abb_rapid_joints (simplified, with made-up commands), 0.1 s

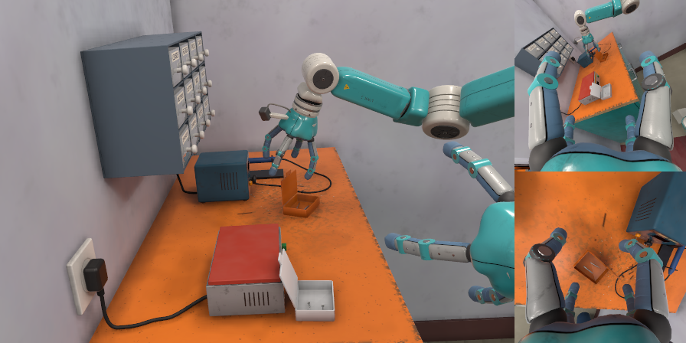R joints 38 53 -7 84 -137 94 -59, 563 -514 129, 38 -16 -91, -40 -92 -1, 115, tips 0 -65 124, 43 0 126, 0 64 124, -60 0 125. L joints 27 38 -14 124 -85 59 -113, 398 87 250, 15 -96 -22, -98 -18 12, 126, tips 0 73 123, 73 0 123, 0 -73 123, -73 0 123. Torso joints 427. Camera 575 519 465, 5 -94 -32, -100 -2 -7
T_ROB_R: MoveAbsJ [37.5,52.7,-6.7,83.6,-137.2,94.1,-58.8], v10, fine, tool0;
T_ROB_R: g_MoveTo 115.5;
T_ROB_R: Set_thumb [0.0,-64.9,123.6];
T_ROB_R: Set_index [43.5,0.0,126.2];
T_ROB_R: Set_middle [0.0,64.0,123.6];
T_ROB_R: Set_ring [-60.0,0.0,124.7];
T_ROB_L: MoveAbsJ [27.1,37.6,-13.6,124.0,-85.2,59.0,-113.1], v10, fine, tool0;
T_ROB_L: g_MoveTo 126.1;
T_ROB_L: Set_thumb [0.0,72.7,123.1];
T_ROB_L: Set_index [72.8,0.0,123.1];
T_ROB_L: Set_middle [0.0,-72.8,123.1];
T_ROB_L: Set_ring [-72.8,0.0,123.1];
Set_torso [426.7];

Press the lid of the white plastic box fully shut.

T_ROB_R: MoveAbsJ [41.1,52.0,-12.1,88.7,-136.2,97.1,-51.8], v300, fine, tool0;
T_ROB_R: g_MoveTo 126.1;
T_ROB_R: Set_thumb [0.0,-72.4,123.5];
T_ROB_R: Set_index [70.7,0.0,123.7];
T_ROB_R: Set_middle [0.0,72.3,122.9];
T_ROB_R: Set_ring [-72.7,0.0,122.6];
